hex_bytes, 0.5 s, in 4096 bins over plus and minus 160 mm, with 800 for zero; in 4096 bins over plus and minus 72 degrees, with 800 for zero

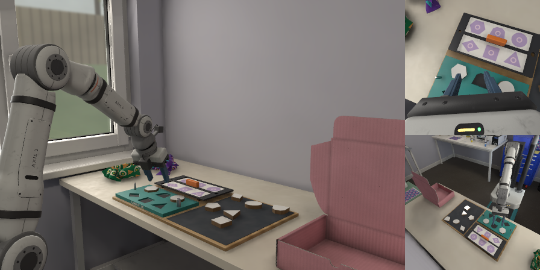R -156 339 1198, 19 87 45, 93 -1 -38, 53. Camera 417, 0 16 99, 100 1 0

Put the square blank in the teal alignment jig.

5BBD0C6BC7667FB90684E
